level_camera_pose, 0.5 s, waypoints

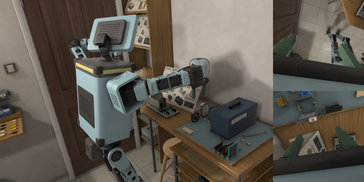R 361 608 1267, 0 100 0, -86 -1 -51, 83. L -216 442 1670, 0 100 0, 58 0 -82, 110. Base. Camera 791, -4 39 92, 99 12 0
R590652567500600500414499449083 L446611668500600500558500418110 B500500500

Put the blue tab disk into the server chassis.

R609656552499600500414499449083
